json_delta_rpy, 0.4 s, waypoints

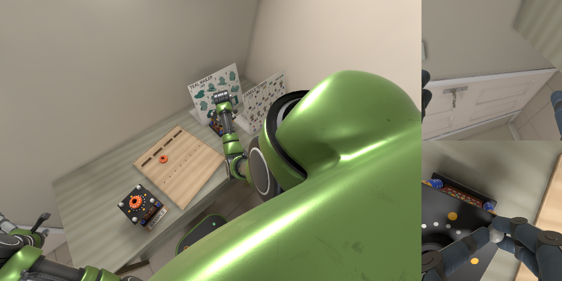R 522 -499 140, -7 10 -99, -50 86 12, 3, tips 0 -9 143, 12 9 146, -12 12 145. L 522 429 301, 80 37 -47, -43 -20 -88, 126, tips 0 75 145, 12 -74 147, -12 -74 147. Base. Head -40 57. Camera 82 -41 902, 42 -35 -84, -64 -77 0

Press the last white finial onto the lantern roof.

{"right": {"position": {"x": -0.2, "y": 1.0, "z": 3.5}, "rotation": {"roll": 0.4, "pitch": 0.5, "yaw": 0.0}, "grip": 0.00, "thumb": {"thumb_x": 0.0, "thumb_y": 17.5, "thumb_z": -8.4}, "index": {"index_x": 0.0, "index_y": -16.1, "index_z": -6.6}, "middle": {"middle_x": 0.0, "middle_y": -16.7, "middle_z": -6.4}}, "left": {"position": {"x": 3.2, "y": -2.5, "z": 0.1}, "rotation": {"roll": 0.2, "pitch": 0.5, "yaw": 0.0}}, "base": {"forward": 0.4, "left": 0.1, "turn_left": 0.0}, "head": {"pan": 0.1, "tilt": -0.1}}
